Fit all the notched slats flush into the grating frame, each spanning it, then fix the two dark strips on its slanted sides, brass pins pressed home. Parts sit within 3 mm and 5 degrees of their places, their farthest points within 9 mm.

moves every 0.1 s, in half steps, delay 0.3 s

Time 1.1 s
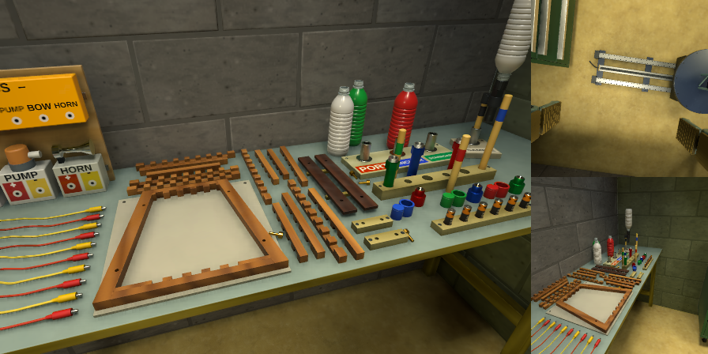C530 R552541251500600500404500473176e490359226

hold
B500495500
B500483500
B500468500
B500456500
B500452500
B500458500
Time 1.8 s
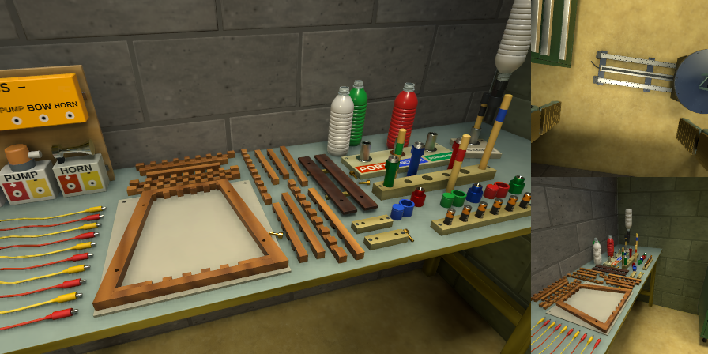C530 R558541253501600500404501473176e496359228

B500471500
B500487500
hold
hold
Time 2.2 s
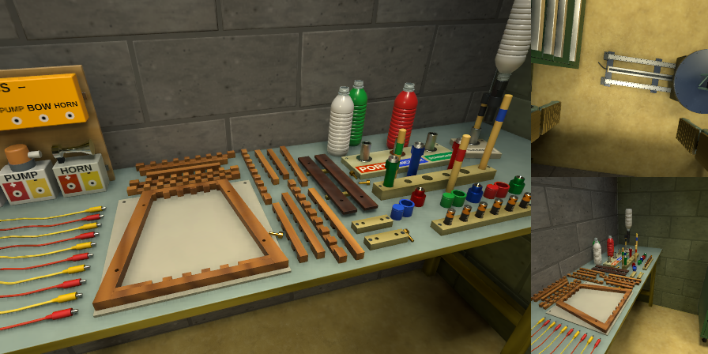C530 R575541258499600500404499473176e513359233

hold
hold
hold
R498480504
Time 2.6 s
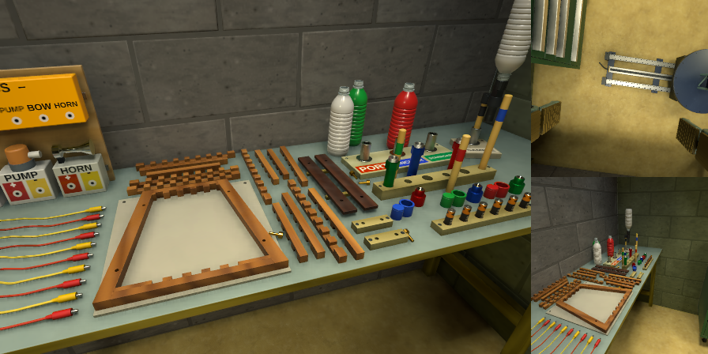C530 R575541258500600500404500473176e513359233

R490464513500500500460
R467464540500500500460
R447480570500500500460
R434494588500500500460
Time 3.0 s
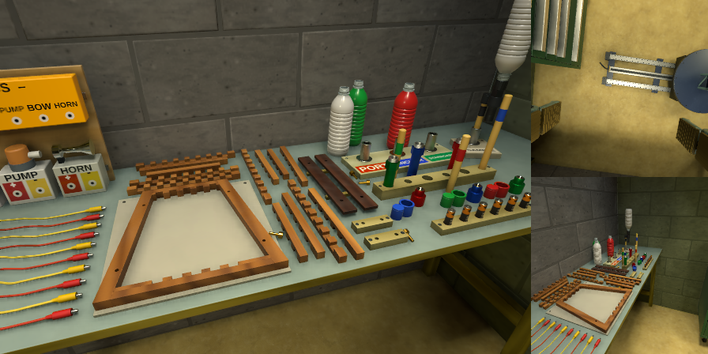C530 R574537259500600500404500473176e510357232

R430498590500500502460
R430502590500500502460
R432500592502498502460
R430500590504498502460
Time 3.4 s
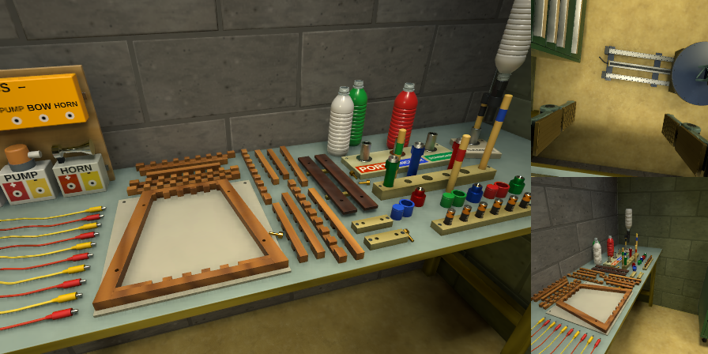C530 R562534275501600499404501473134e501354241

R430500588504500502460
R430502590504500502460
R430502590502500502460
R432502590501500504460
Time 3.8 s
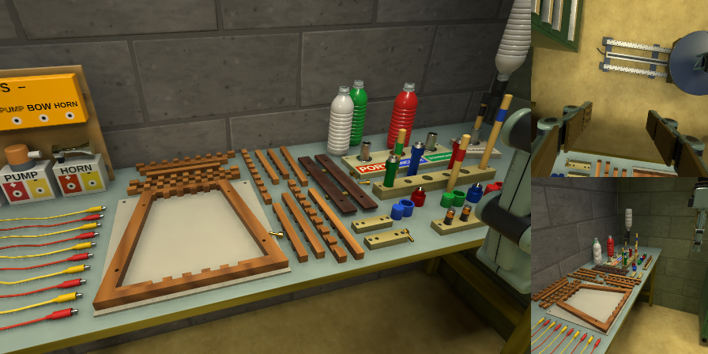C530 R547534294501600499404501473079e493353252

R432500590503500504469
R432500590
R430502590
R430502590
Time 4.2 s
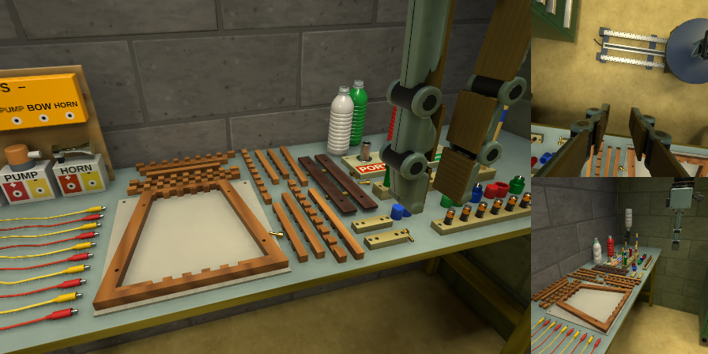C530 R535534311501600498404501473028e486354260

R432502590
R432500590
R432502592
R430502592
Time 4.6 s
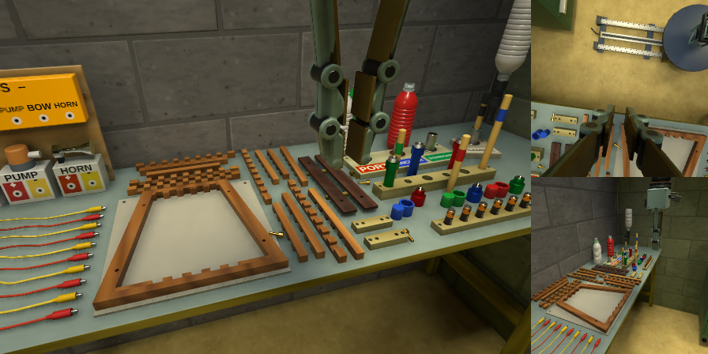C530 R518534332501600499404501473019e476356273

R430502592
R432500590
R432500590
R432502592
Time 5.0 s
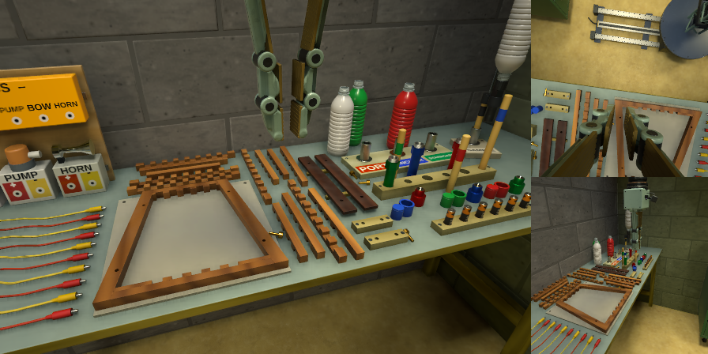C530 R503534351501600499404501473019e468360284

R432502592
R432502590
R432504590
R432506590
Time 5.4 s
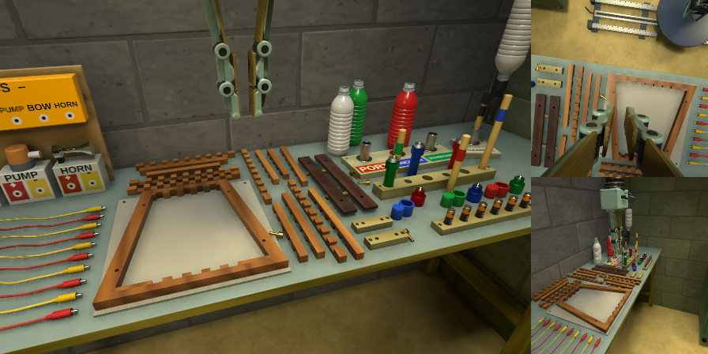C530 R489534370501600499404500473019e460365294

R432510590
R434518590
R434528588
R437538587
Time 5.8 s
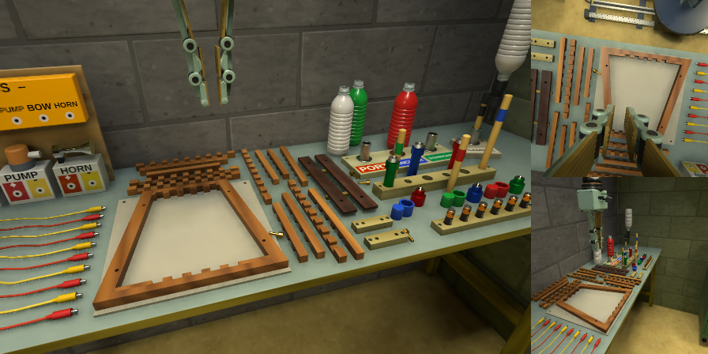C530 R476535386501600499404500473019e454370302

R439548583
R444560576
R449574570
R456586561
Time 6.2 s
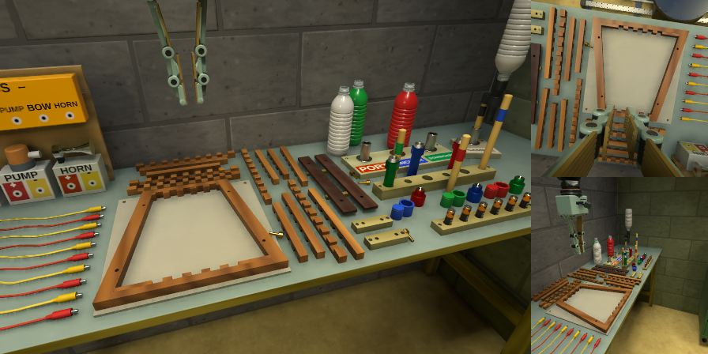C530 R461542407500600498404500473019e445383318

R463594552
R471602541
R478608529
R487608521
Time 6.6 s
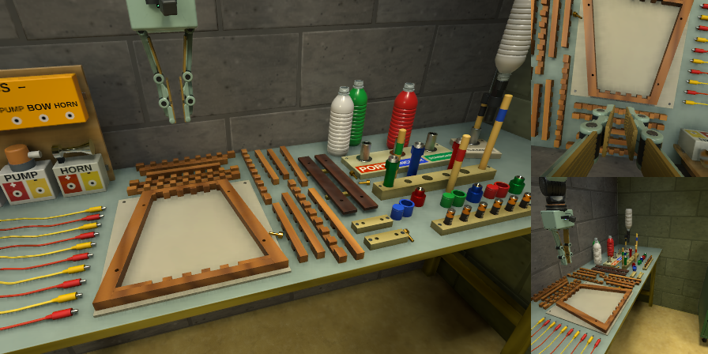C530 R451559420500600498404500473019e440399331

R492602513
R497584508
R500562502
R500538498
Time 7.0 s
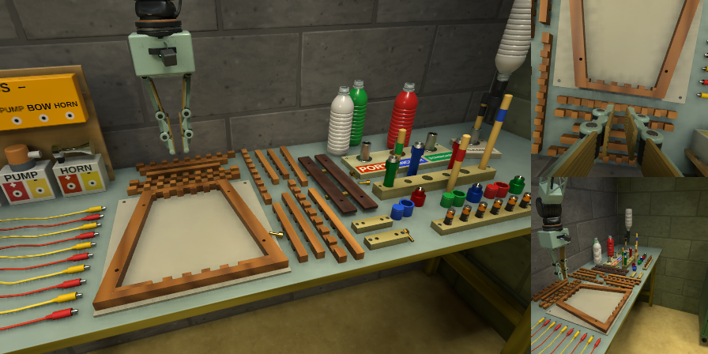C530 R447581425500600498404500473019e438415340

R500522498
hold
R502502500
hold
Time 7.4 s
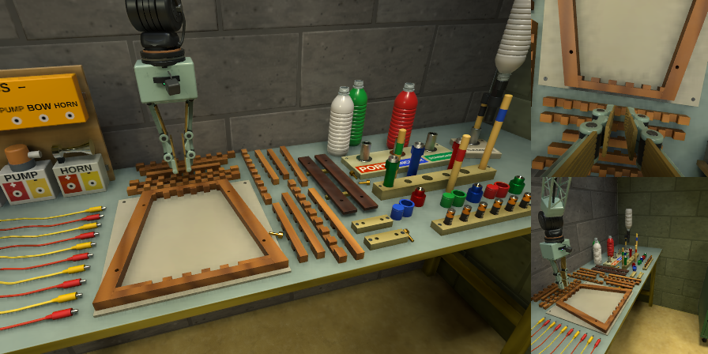C530 R446590425500600500404500473019e438421343

hold
R503522506
R505540509
R503540506
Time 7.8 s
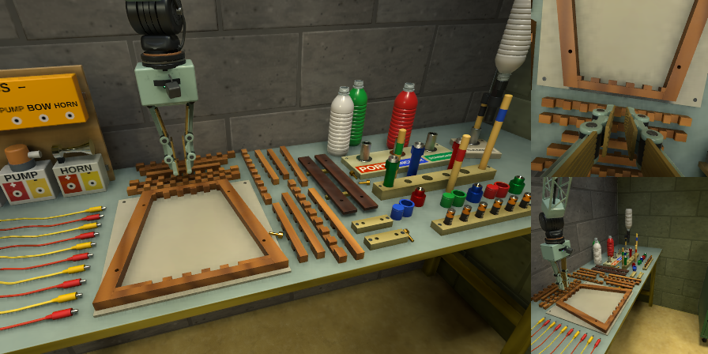C530 R447591425500600500404500473019e439421343

R500520502
R500508502502500498500
R500514500
R500512498
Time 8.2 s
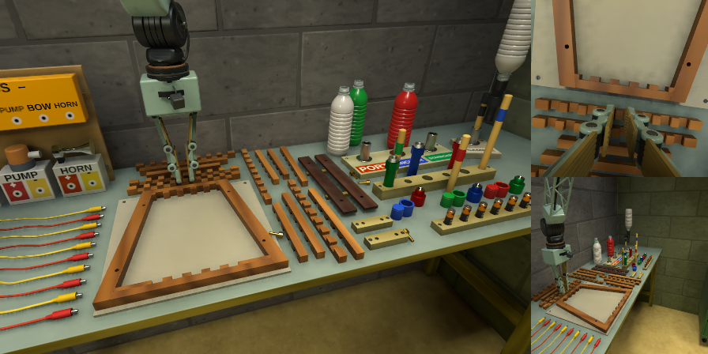C530 R447597426500600499404499473019e439427345

hold
hold
R500500500500500500481
hold
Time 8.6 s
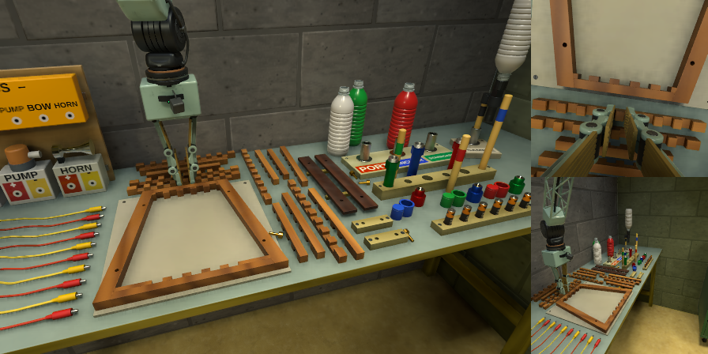C530 R447599426500600500404500473019e439428346

hold
hold
hold
hold
hold
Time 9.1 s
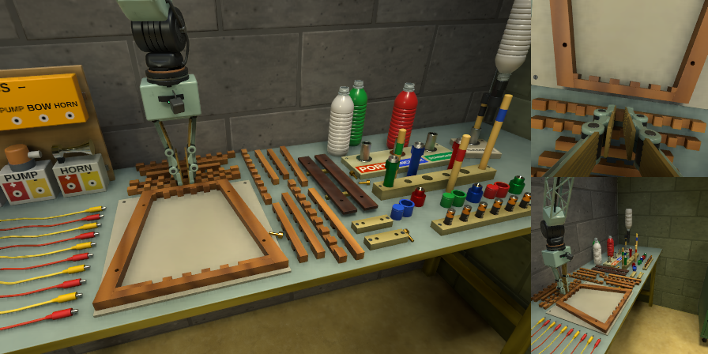C530 R447599426500600500404500473014e439428346

hold
R500482500
R500462500500498500500
R501450496500488500500
R501454490500478502500
R507466479498470502500
R510474469500464502500
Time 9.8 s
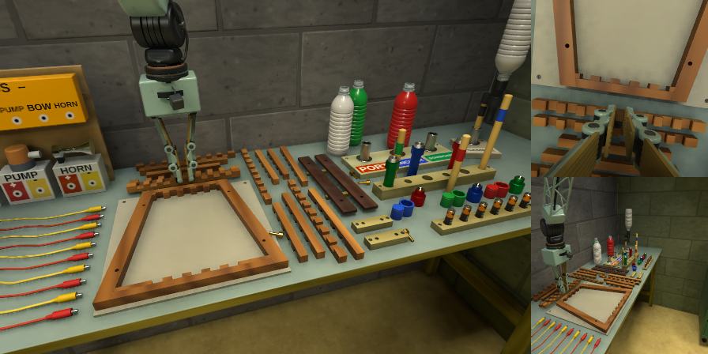C530 R447594426500600501404501471014e439423344

R511488461500462502500
R511494459500464502500
R514496457498464502500
R514500457498464502500
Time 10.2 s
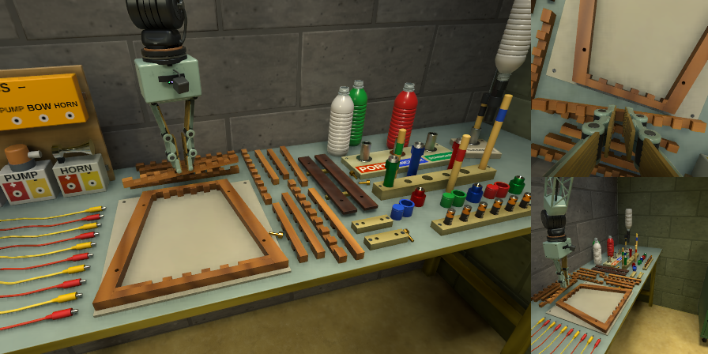C530 R449587421499600501414500450014e440415340

R511498459498464502500
R511500459498464502500
R512500457500464502500
R512500457500464502500
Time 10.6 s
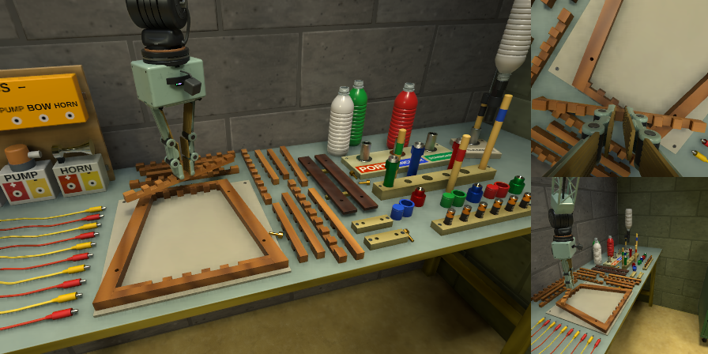C530 R451587412498600501430499428014e443410337

R512498457500464502500
R514500457498464502500
R513500459498464502500
R511500459498464502500
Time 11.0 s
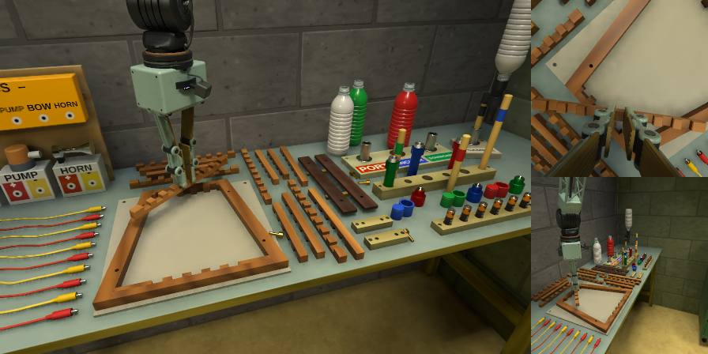C530 R454587403496600502452500412014e446406334

R512500457500464500500
R512500457500464500500
R512498457500464502500
R511500459498462502500
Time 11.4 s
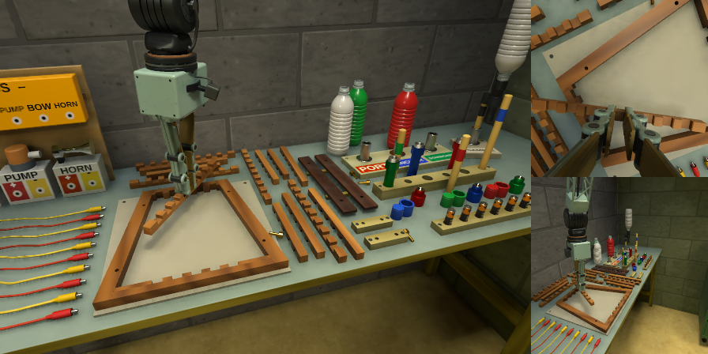C530 R456587394495600500477499403014e449402331

R511504459498462502500
R511510461498464502500
R510516471500470502500
R506522481500474502500
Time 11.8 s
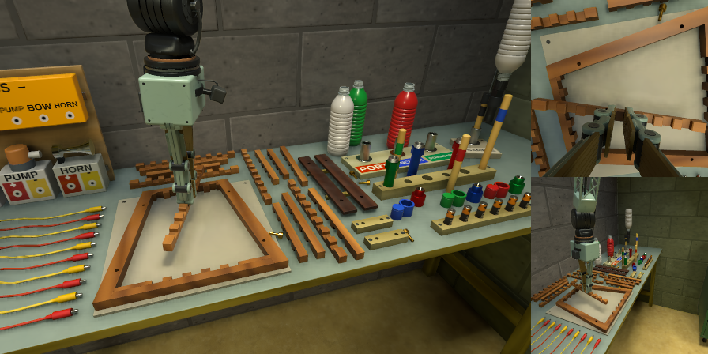C530 R459587385494600500505500400014e452399329

R503520490498484500500
R500514498
R498506500
hold
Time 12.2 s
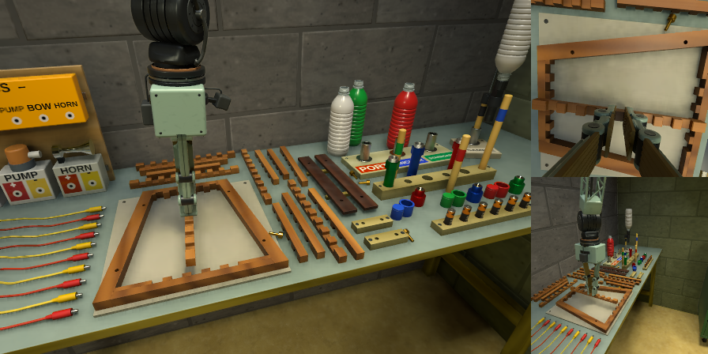C530 R461591380493600498527500404014e455401329

R500500500502500500500
hold
hold
R500502500
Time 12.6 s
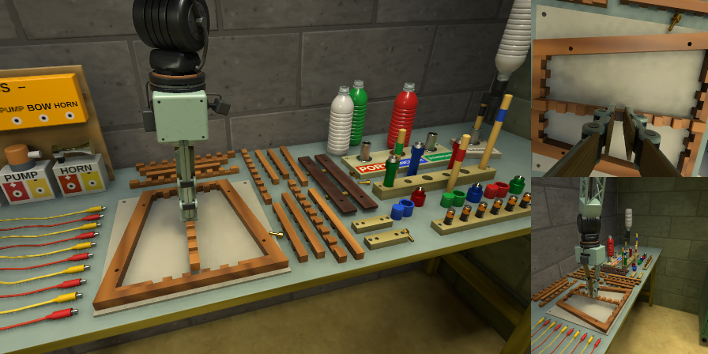C530 R461592380494600497527499404014e454402330

R500506500
R498510500500502500500
R500508498
R503504494
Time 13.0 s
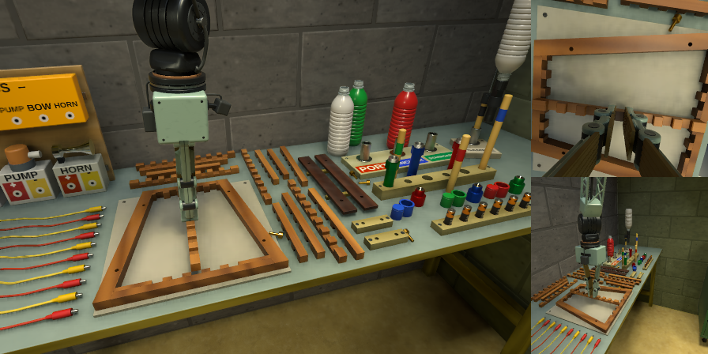C530 R461592380493600498527500404014e454402330

hold
R506504499
R506506501501500496500
R502510500501500492500
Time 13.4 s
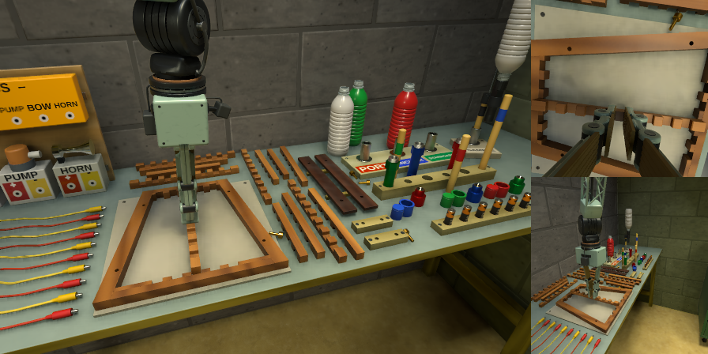C530 R461593379493600499527501404014e455403330

R498512500503500490500
R496516499503500492500
R498516500501500494500
R498518500499500496500
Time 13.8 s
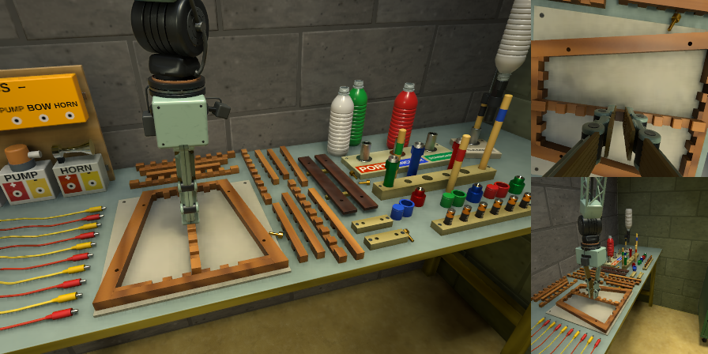C530 R461594379497600499527500404014e452403331

R500520500
R500518500
R500518500
R500518500
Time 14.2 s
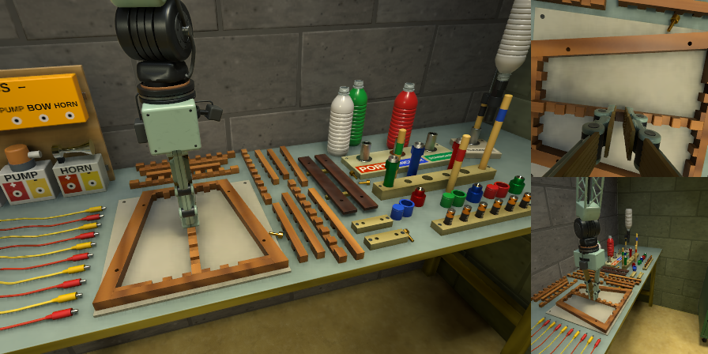C530 R460596379501600501527500404014e451404332

R500518500
hold
hold
R500508500
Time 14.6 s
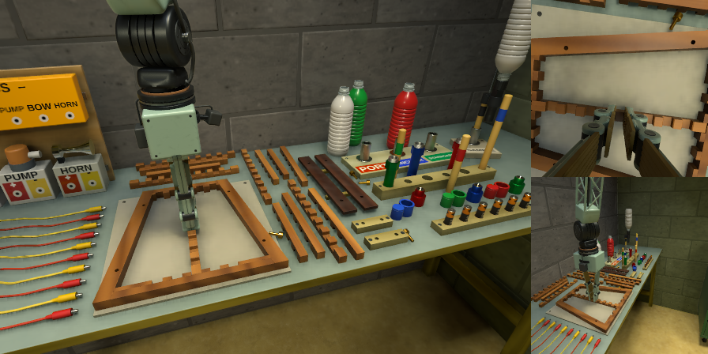C530 R460598379501600501527500404014e450405333

R500502500500500502510
R500500500500500502505
hold
hold
R500498500500502500500
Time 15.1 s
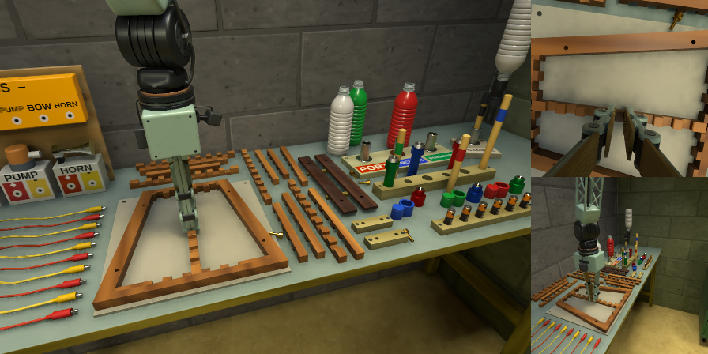C530 R460598379500600501527501404018e451405332

R500484502500506500500
R499468504500512500500
R496462518500524500500
R492466533500532500500
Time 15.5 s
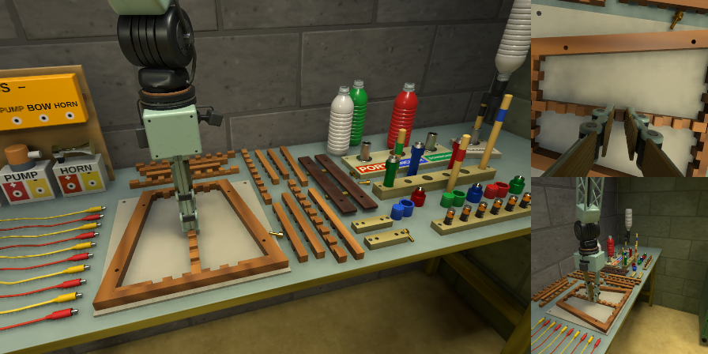C530 R460597379500600501526500403019e451404332

R488480545498536500500
R488490547500538500500
R487500551500538500500
R487502551500538500500
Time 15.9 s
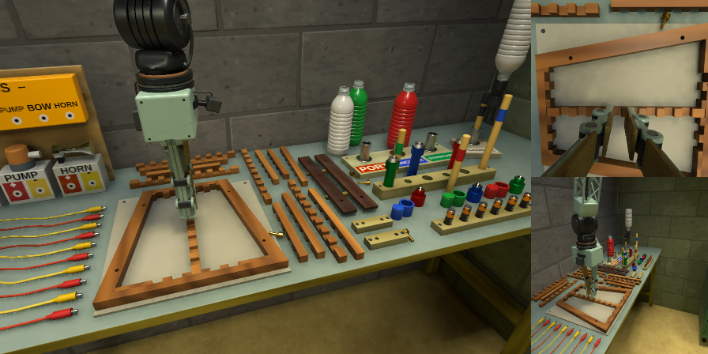C530 R459590384500600501507501400019e448401330

R485500551502538500500
R485498551502538500500
R487500551502538500500
R487502551502538500500
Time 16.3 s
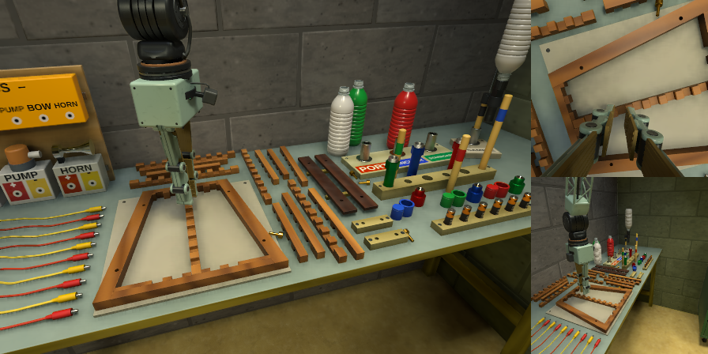C530 R456590395500600499479499402019e446405334

R487500551502536500500
R487500551504536501500
R485502551502538500500
R485500551502538500500
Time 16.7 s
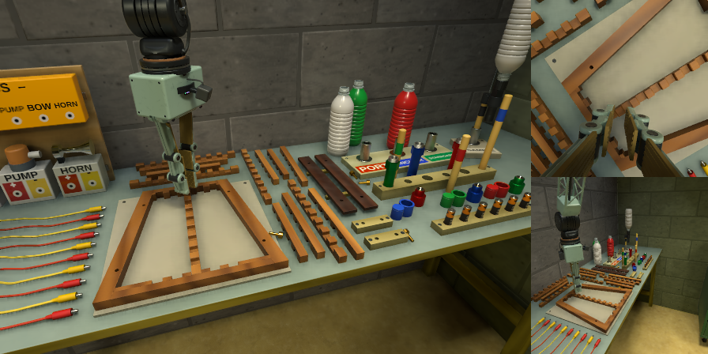C530 R454589405500600499452499412019e443410337

R485498553502536500500
R487502551502536500500
R487502551504538499500
R487502551504538499500
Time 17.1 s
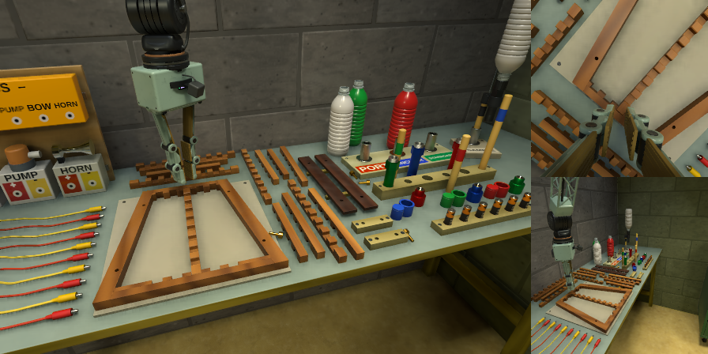C530 R450589416500600499430499429019e441416340

R485504551502538500500
R488510549502536500500
R491518537502532500500
R493524523504528501500
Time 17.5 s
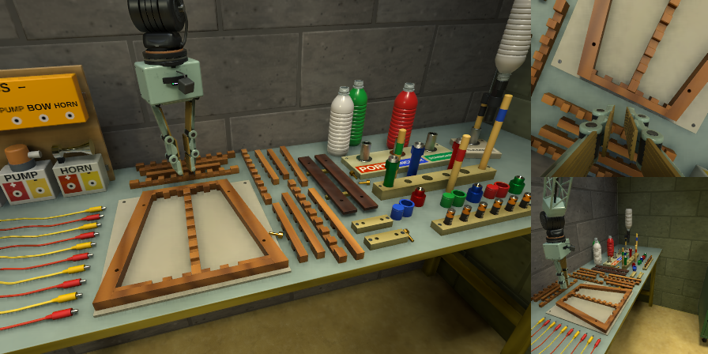C530 R448589427501600499413500451019e438423344

R496524512504518501500
R499516504
hold
R502502500
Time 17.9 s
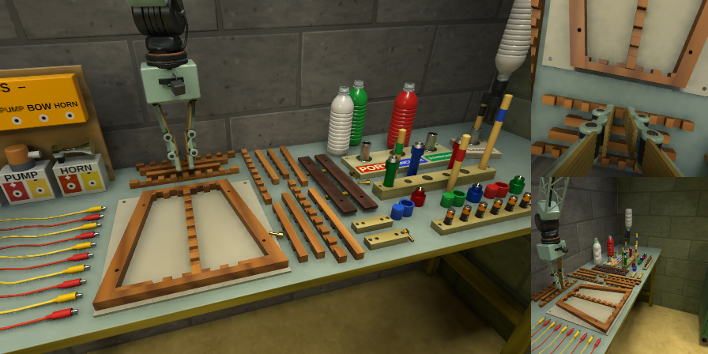C530 R446593434500600499404500472019e437430347

hold
hold
R500508500
R500516500
